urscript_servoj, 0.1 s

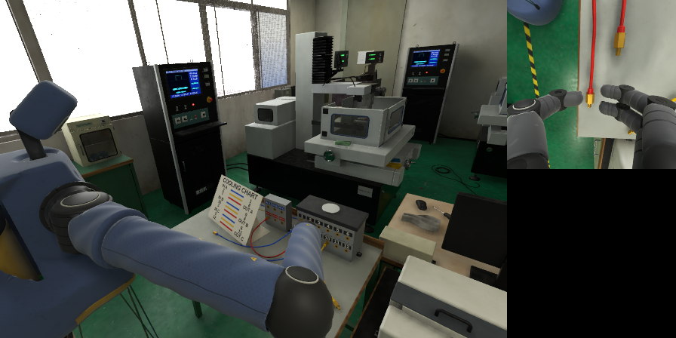R joints 84 77 -108 109 -68 -9 119, 571 -583 892, 0 0 -100, 100 1 0, 25, tips 0 -25 159, 15 23 160, -15 23 160. Torso joints 837. Base. Camera -15 -938 1787, 67 63 -40, 66 -74 -7
servoj([1.4734, 1.3516, -1.8825, 1.9004, -1.1856, -0.1553, 2.0843])
rq_move(213)
set_thumb([0.000, -0.025, 0.159])
set_index([0.015, 0.023, 0.160])
set_middle([-0.015, 0.023, 0.160])
set_torso([0.837])
set_base([0.000, 0.000, 0.0000])

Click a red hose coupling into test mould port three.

servoj([1.4641, 1.3474, -1.8842, 1.8944, -1.1752, -0.1585, 2.0813])
rq_move(212)
